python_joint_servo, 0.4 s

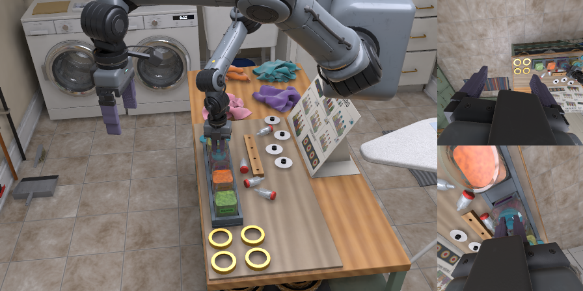R joints 72 22 -111 90 -62 -16 66, 418 -107 128, 0 0 -100, 100 0 0, 16. L joints -34 147 27 78 -78 48 114, 527 419 606, 0 0 -100, 0 -100 0, 94. Torso joints 715. Base. Camera 173 1188 1121, 15 -79 -59, -99 -16 -3
right.servo_j([1.259, 0.388, -1.936, 1.565, -1.088, -0.284, 1.157])
right.gripper.move(0.016)
left.servo_j([-0.588, 2.560, 0.471, 1.368, -1.360, 0.832, 1.994])
left.gripper.move(0.094)
torso.move(0.715)
base.move(0.000, 0.000, 0.000)

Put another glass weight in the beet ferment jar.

right.servo_j([1.254, 0.386, -1.937, 1.558, -1.085, -0.284, 1.152])
right.gripper.move(0.031)
